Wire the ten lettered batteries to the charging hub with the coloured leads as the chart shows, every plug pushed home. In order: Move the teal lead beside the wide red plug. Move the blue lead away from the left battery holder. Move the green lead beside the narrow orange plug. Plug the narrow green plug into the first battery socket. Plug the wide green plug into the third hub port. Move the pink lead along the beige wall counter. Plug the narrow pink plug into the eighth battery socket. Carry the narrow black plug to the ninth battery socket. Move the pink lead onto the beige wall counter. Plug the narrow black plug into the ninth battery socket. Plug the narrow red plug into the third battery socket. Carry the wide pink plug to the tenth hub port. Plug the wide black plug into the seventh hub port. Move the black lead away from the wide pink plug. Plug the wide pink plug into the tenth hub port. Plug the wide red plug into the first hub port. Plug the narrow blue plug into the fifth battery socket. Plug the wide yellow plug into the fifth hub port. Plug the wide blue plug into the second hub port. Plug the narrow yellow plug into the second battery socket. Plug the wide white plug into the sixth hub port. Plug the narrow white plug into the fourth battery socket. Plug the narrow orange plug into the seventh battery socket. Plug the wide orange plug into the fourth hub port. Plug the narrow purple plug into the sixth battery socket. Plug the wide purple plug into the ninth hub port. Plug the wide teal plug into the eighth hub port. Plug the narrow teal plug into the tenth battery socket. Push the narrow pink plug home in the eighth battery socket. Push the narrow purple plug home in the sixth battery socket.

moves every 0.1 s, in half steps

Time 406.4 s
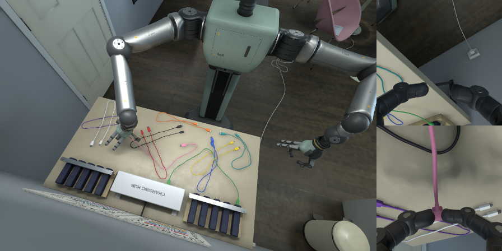C562 R423730357461591517448494415007t500486629i523599632m500510631r477604628e439627406 L648709316480597486557500418025t500523629i523397629m500480631r477397629e703626386

hold
B500499500
B500490500
B501475500
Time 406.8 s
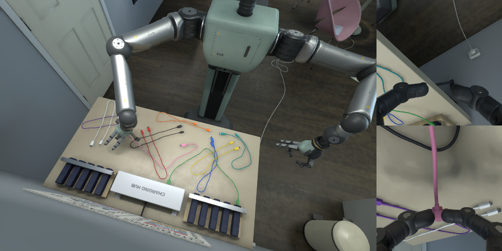C562 R421729357461590517448493415007t500486629i523599632m500510631r477604628e438627406 L646710316479597486557501418025t500523629i523397629m500480631r477397629e702626386

B501461501
B501455501
B501457500
B501468500
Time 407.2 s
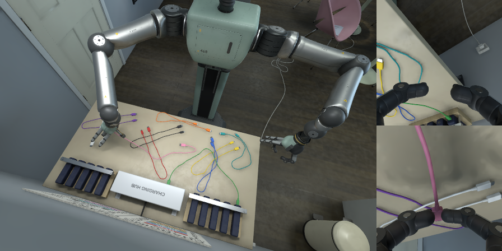C562 R400731362462591517447494415007t500486629i523599632m500510631r477604628e420627410 L625709321481597486557499418025t500523629i523397629m500480631r477397629e684626390

B501485500
R514490498500500502500
hold
hold
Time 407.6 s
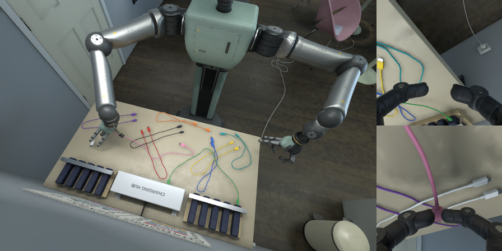C562 R402729361461590517448493415007t500486629i523599632m500510631r477604628e417626411 L627710321480597486557500418025t500523629i523397629m500480631r477397629e681626391

hold
hold
hold
hold
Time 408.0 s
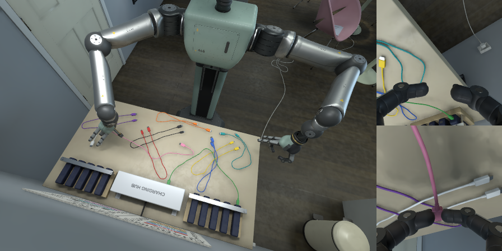C562 R400730362461591517447494415007t500486629i523599632m500510631r477604628e416627411 L625709321480597486557500418025t500523629i523397629m500480631r477397629e681626391

hold
hold
hold
hold
